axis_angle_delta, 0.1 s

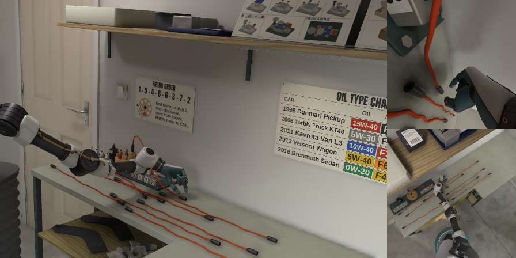R 439 -753 842, -47 -59 -65, 78 -62 0, 14, tips 15 26 124, 15 68 126, 7 43 74, -10 40 66, -22 39 60. Base. Camera -1340 -1064 1595, 96 15 -25, 17 -98 6

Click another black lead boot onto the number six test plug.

position: 0.1 0.0 -0.8; rotation: 0.04 -0.03 1.00 4.2; gripper: 1.3; thumb: 0.0 0.0 0.0; index: 0.0 0.0 0.0; middle: 0.0 0.0 0.0; ring: 0.0 0.0 0.0; little: 0.0 0.0 0.0
base: 0.0 0.0 0.0
